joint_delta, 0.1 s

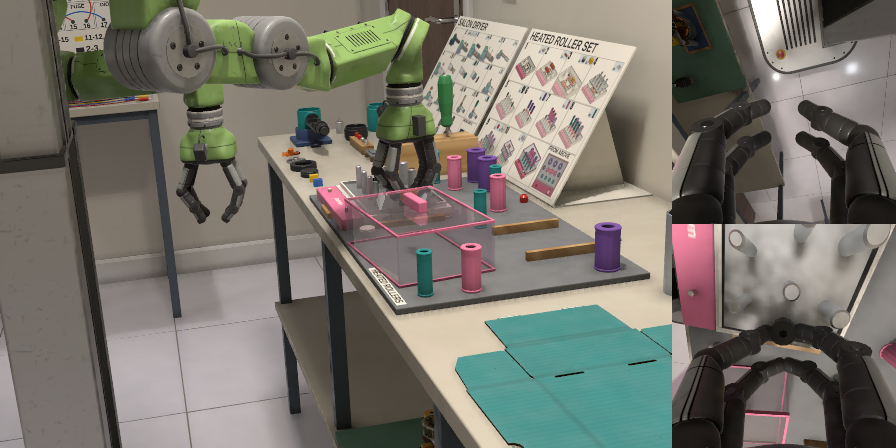R joints -37 -4 73 24 38 -114 61, 455 82 841, 0 0 -100, 97 23 0, 18, tips 18 -17 146, 18 17 146, -18 4 142, -18 -5 142. L joints -15 -67 23 137 143 113 142, 140 183 817, 0 0 -100, -97 26 0, 26, tips 18 21 146, 18 -21 147, -18 -21 146, -18 21 147. Torso joints 716. Base. Camera 51 -1343 1245, 18 94 -29, 98 -21 -6

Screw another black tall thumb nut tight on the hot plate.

R499494515487497505585485t500532481i500455469m500468476r500532477 L500500500500500500501500t500500500i500500500m500500500r500500500 B500500500
